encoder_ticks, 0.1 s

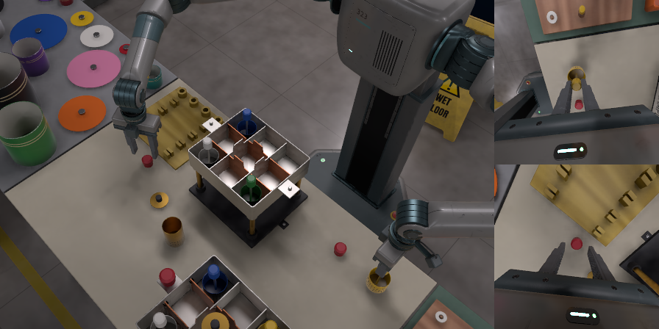R joints 82 48 -99 81 -93 74 4, 668 -384 868, 0 0 -100, -50 87 0, 57. L joints 104 65 -123 122 -96 69 -33, 479 369 923, 0 -1 -100, 100 0 0, 23. Torso joints 755. Base. Camera 1089 481 2111, -40 -40 -82, -71 70 1
2979,2598,922,2973,985,2889,2092,57,3233,2785,647,3439,959,2838,1672,23,755,0,0,2048

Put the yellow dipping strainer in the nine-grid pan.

2978,2597,922,2972,985,2888,2092,57,3294,2754,676,3479,1022,2888,1724,13,756,0,0,2048
